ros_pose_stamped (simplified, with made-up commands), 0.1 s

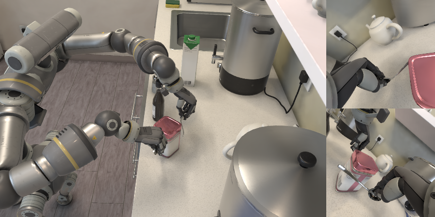R 707 -314 94, 32 7 -94, 93 15 33, 0, tips 14 31 103, 18 39 105, 4 40 103, -11 38 102, -24 40 92. L 800 -151 82, -11 -9 -99, -99 4 10, 0, tips 13 -33 104, 18 -43 105, 3 -43 105, -10 -37 102, -23 -39 92. Camera 680 -1001 824, 4 77 -64, 100 -2 4
right_pose: {position: {x: 0.7066, y: -0.3141, z: 0.0939}, orientation: {x: 0.640, y: 0.750, z: 0.132, w: 0.103}}
right_gripper: {position: 0.0000}
right_thumb: {thumb_x: 0.0136, thumb_y: 0.0311, thumb_z: 0.1035}
right_index: {index_x: 0.0178, index_y: 0.0393, index_z: 0.1046}
right_middle: {middle_x: 0.0043, middle_y: 0.0395, middle_z: 0.1034}
right_ring: {ring_x: -0.0108, ring_y: 0.0383, ring_z: 0.1021}
right_little: {little_x: -0.0237, little_y: 0.0403, little_z: 0.0920}
left_pose: {position: {x: 0.7997, y: -0.1509, z: 0.0816}, orientation: {x: 0.691, y: -0.719, z: -0.004, w: 0.072}}
left_gripper: {position: 0.0000}
left_thumb: {thumb_x: 0.0132, thumb_y: -0.0334, thumb_z: 0.1037}
left_index: {index_x: 0.0176, index_y: -0.0431, index_z: 0.1054}
left_middle: {middle_x: 0.0035, middle_y: -0.0429, middle_z: 0.1048}
left_ring: {ring_x: -0.0105, ring_y: -0.0375, ring_z: 0.1018}
left_little: {little_x: -0.0233, little_y: -0.0395, little_z: 0.0921}

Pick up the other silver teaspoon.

right_pose: {position: {x: 0.7143, y: -0.3137, z: 0.0939}, orientation: {x: 0.638, y: 0.751, z: 0.130, w: 0.105}}
right_thumb: {thumb_x: 0.0170, thumb_y: 0.0570, thumb_z: 0.0910}
right_index: {index_x: 0.0148, index_y: 0.0201, index_z: 0.0937}
right_middle: {middle_x: 0.0042, middle_y: 0.0313, middle_z: 0.0982}
right_little: {little_x: -0.0236, little_y: 0.0402, little_z: 0.0920}
left_pose: {position: {x: 0.7926, y: -0.1517, z: 0.0822}, orientation: {x: 0.691, y: -0.719, z: -0.005, w: 0.072}}
left_thumb: {thumb_x: 0.0165, thumb_y: -0.0585, thumb_z: 0.0916}
left_index: {index_x: 0.0158, index_y: -0.0237, index_z: 0.0946}
left_middle: {middle_x: 0.0045, middle_y: -0.0288, middle_z: 0.0948}
left_ring: {ring_x: -0.0098, ring_y: -0.0362, ring_z: 0.1005}
left_little: {little_x: -0.0232, little_y: -0.0394, little_z: 0.0921}
